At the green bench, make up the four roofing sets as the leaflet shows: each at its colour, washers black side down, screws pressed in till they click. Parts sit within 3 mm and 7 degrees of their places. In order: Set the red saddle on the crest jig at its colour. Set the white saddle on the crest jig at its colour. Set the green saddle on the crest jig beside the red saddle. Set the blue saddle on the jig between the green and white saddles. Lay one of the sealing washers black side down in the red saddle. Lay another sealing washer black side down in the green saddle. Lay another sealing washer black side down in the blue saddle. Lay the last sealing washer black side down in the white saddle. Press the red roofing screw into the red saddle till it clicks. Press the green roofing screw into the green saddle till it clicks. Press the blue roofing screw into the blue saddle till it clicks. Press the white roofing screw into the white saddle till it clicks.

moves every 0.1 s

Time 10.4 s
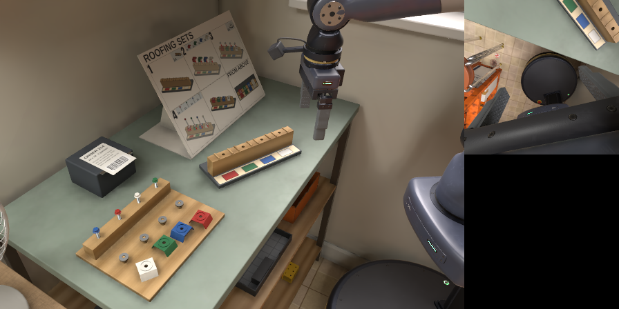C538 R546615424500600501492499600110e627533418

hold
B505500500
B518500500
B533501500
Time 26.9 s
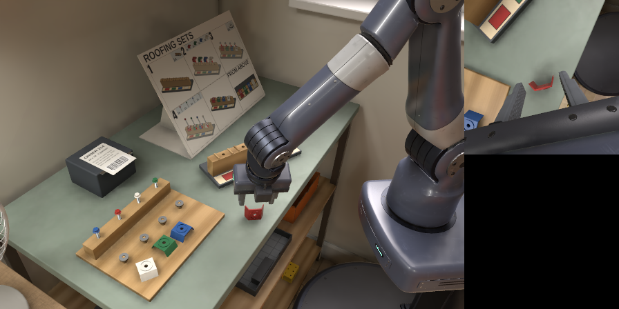C538 R519659410496592539600500509055e575541403

R501500500518500501500
R500500500518500502500
R500500500517500502500
R501502500515500502500
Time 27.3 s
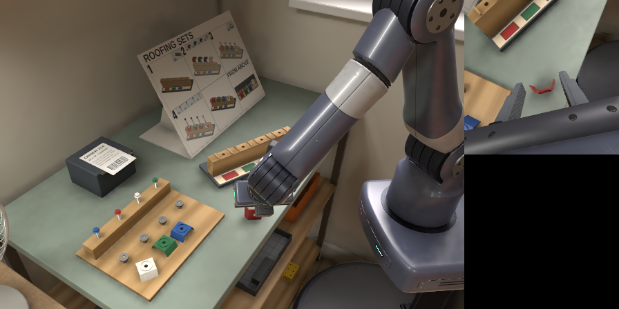C538 R518659410495578562600500509055e569546394

R501504500511500502500
R500502500506500501500
R500500501
hold
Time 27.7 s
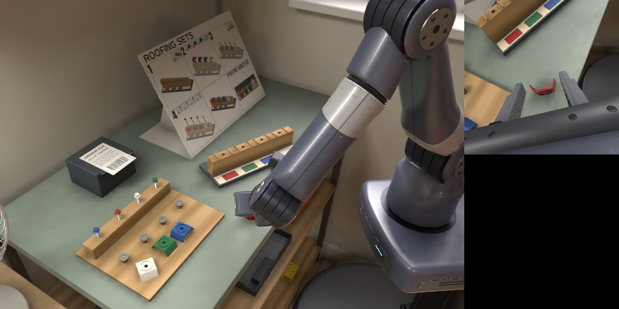C538 R518660410493571571600501509055e566549390

hold
hold
hold
R500509501
R499518501
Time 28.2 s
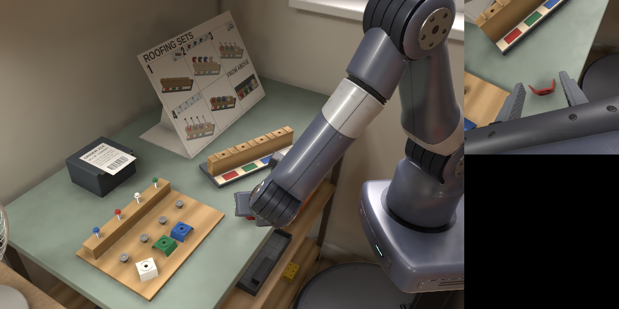C538 R518661410493571570600500509055e565550389

R499518501
R500513501
R500508501
R501504501
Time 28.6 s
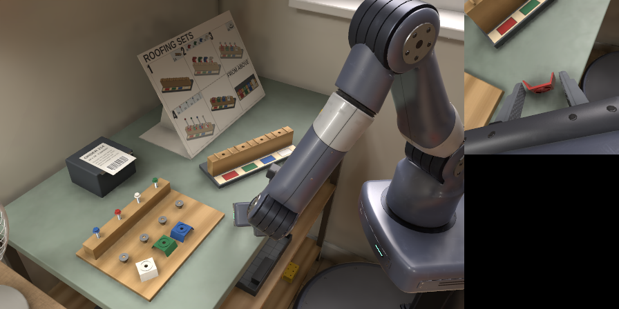C538 R518668410493571570600500509055e561553387

hold
hold
R500499500500500500485
hold
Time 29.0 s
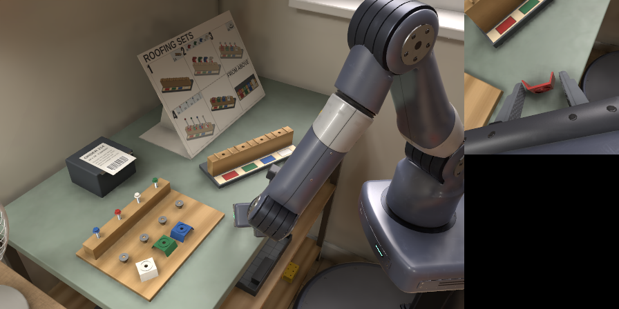C538 R518668410493571570600500509051e560553387

hold
hold
hold
hold
R501494500497500500505
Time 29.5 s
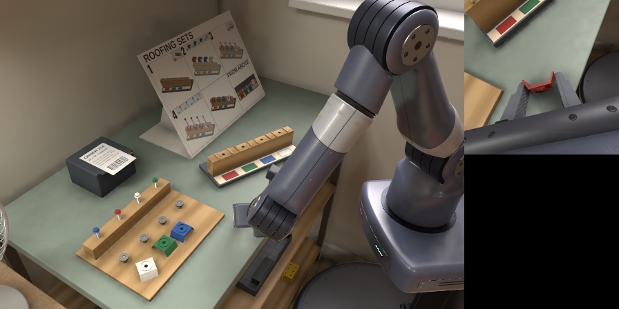C538 R518668410493571570600500509043e560554387

R501490500493500499500
R501492499488500499500
R500495498484500499500
R500496498482500498500
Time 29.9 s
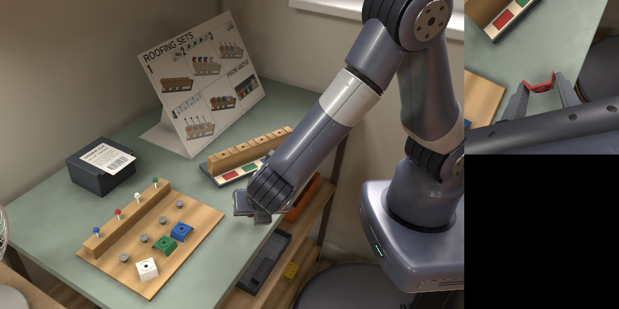C538 R518665409495583555600500509043e566548394

R501497499481500498500
R501497499481500498500
R500497499482500498500
R500498499482500498500
